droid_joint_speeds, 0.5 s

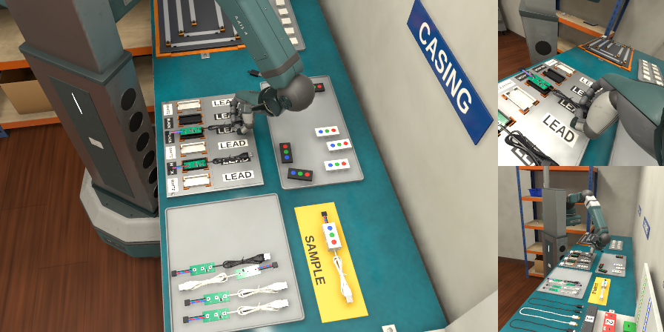R joints 102 70 68 83 -139, -70 -436 20, -35 27 -90, 70 72 -5, 4, tips 18 33 106, 18 60 108, 7 45 64. Torso joints 682. Base. Camera -660 -788 846, 50 27 -82, 46 -89 -1

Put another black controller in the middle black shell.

[-0.01, -0.03, 0.08, -0.12, 0.01, 1.00, 0.000, 0.000, 0.000, 0.000, 0.000, 0.000, 0.000, 0.000, 0.000, 0.000, 0.000, 0.000, 0.000]
